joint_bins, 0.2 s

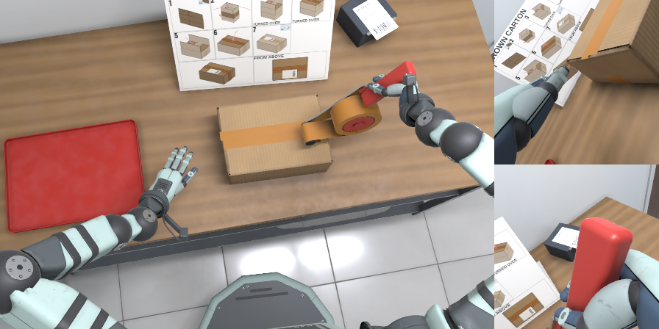R joints 138 53 44 106 42 8 41, 603 -260 314, 51 66 -55, 55 -74 -39, 8, tips 11 25 103, 17 43 104, 2 48 104, -11 48 100. L joints 130 43 13 128 -2 29 -61, 468 198 121, 15 -6 -99, -90 41 -16, 25, tips 46 -87 63, 22 -120 81, 3 -129 85, -15 -120 85. Torso joints 781. Base. Camera 213 64 1222, 25 -3 -97, -11 -99 1

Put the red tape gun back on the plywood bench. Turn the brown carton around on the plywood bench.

135 150 119 111 124 109 97 0 128 128 128 128 128 128 128 128 128 128 128 128 128 128 128 128 128 128 128 78 128 128 128 128 128 128 128 128 128 128 128 128 128 128 128 128
